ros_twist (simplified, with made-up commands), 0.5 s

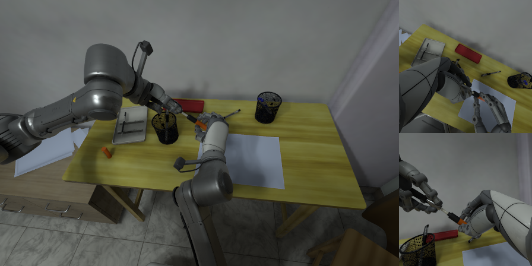R 608 -110 157, 70 50 -51, 71 -43 56, 9, tips 16 33 135, 25 59 135, 5 59 134, -12 69 132. L 608 -40 212, 4 -73 -68, -65 -54 54, 4, tips 17 -40 134, 26 -59 135, 8 -61 135, -11 -46 60. Base. Camera 199 -199 627, 61 14 -78, 16 -99 -6

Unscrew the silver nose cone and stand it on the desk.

right_twist: {linear: {x: 0.000, y: 0.000, z: 0.000}, angular: {x: 0.00, y: 0.00, z: 0.00}}
right_gripper: {position: 0.000}
right_thumb: {thumb_x: 0.000, thumb_y: 0.000, thumb_z: 0.000}
right_index: {index_x: 0.000, index_y: 0.000, index_z: 0.000}
right_middle: {middle_x: 0.000, middle_y: 0.000, middle_z: 0.000}
right_ring: {ring_x: 0.000, ring_y: 0.000, ring_z: 0.000}
left_twist: {linear: {x: -0.003, y: 0.047, z: 0.043}, angular: {x: 0.00, y: 0.01, z: 0.00}}
left_gripper: {position: 0.000}
left_thumb: {thumb_x: 0.000, thumb_y: 0.000, thumb_z: 0.000}
left_index: {index_x: 0.000, index_y: 0.000, index_z: 0.000}
left_middle: {middle_x: -0.001, middle_y: 0.002, middle_z: -0.001}
left_ring: {ring_x: 0.000, ring_y: 0.000, ring_z: 0.000}
cmd_vel: {linear: {x: 0.000, y: 0.000}, angular: {z: 0.000}}
